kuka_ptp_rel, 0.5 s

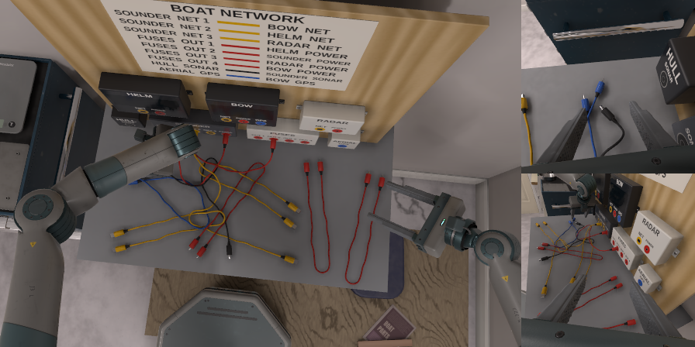R joints 76 79 -87 100 -46 47 -66, 574 -384 263, 36 72 -59, 89 -45 0, 78. L joints 71 19 -92 70 -123 107 147, 653 255 71, -5 59 -81, 100 8 0, 75. Torso joints 828. Base. Camera 394 -110 1271, 21 2 -98, 11 -99 0

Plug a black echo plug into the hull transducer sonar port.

L: PTP_REL {A1 -3.10, A2 -1.35, A3 -0.20, A4 -5.93, A5 -1.03, A6 -3.03, A7 1.20}
L: GRIP(42.8)
